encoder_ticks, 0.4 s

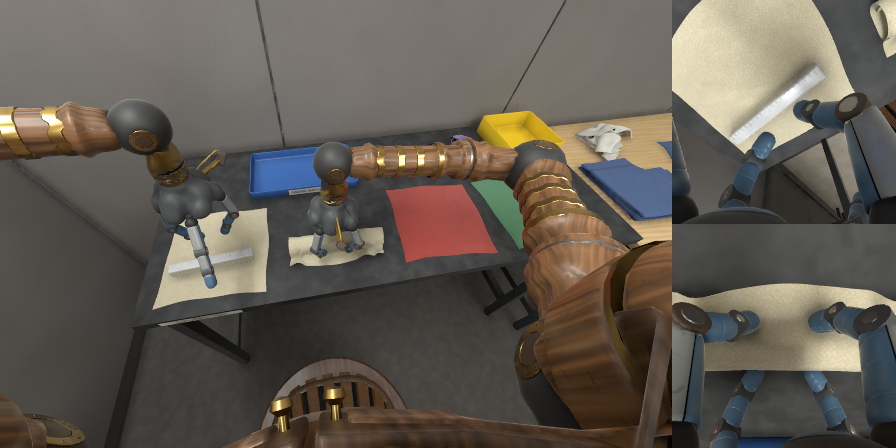R joints 40 76 -95 127 76 -94 43, 504 -76 22, 0 0 -100, 72 70 0, 78, tips 0 -49 179, 48 0 178, 0 49 179, -48 0 179. L joints 59 105 -95 132 -82 76 -11, 508 224 131, -1 0 -100, 14 -99 0, 36, tips 0 28 179, 146 0 157, 0 -28 179, -146 0 157. Torso joints 269. Base. Head -10 54. Camera 108 -12 653, 58 -10 -81, -17 -99 0
2500,2914,967,3492,2909,975,2539,78,0,-49,179,48,0,178,0,49,179,-48,0,179,2720,3246,964,3551,1120,2914,1927,36,0,28,179,146,0,157,0,-28,179,-146,0,157,269,0,0,2048,1936,2662

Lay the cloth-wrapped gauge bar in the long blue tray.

2500,2914,967,3492,2910,974,2539,47,0,-32,179,33,0,179,0,32,179,-32,0,179,2720,3246,964,3551,1120,2914,1927,37,0,28,179,146,0,158,0,-29,179,-146,0,157,269,0,0,2048,1936,2662
